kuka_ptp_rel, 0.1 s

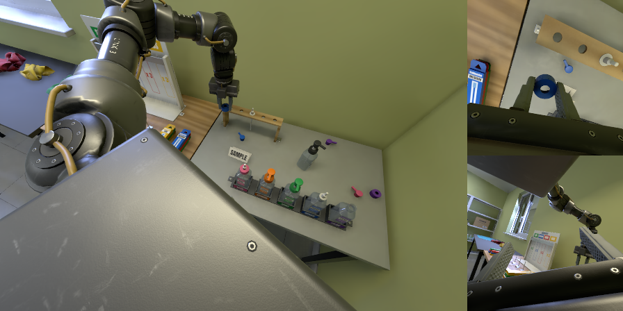R joints -20 3 -49 112 -37 18 -41, 154 173 263, 14 85 50, 78 -41 47, 110. L joints 101 56 -117 89 -72 7 -28, 516 482 191, 0 0 -100, 50 -86 0, 34. Torso joints 804. Base. Head 43 56. Camera 102 49 707, 41 38 -83, 68 -73 0

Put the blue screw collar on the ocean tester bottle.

R: PTP_REL {A1 -0.11, A2 -0.10, A3 -0.01, A4 0.64, A5 0.05, A6 -0.60, A7 0.29}
L: PTP_REL {A1 1.82, A2 -2.10, A3 -0.94, A4 3.91, A5 -0.04, A6 0.13, A7 11.71}
L: GRIP(30.0)
SET_torso({t1 -3.5})
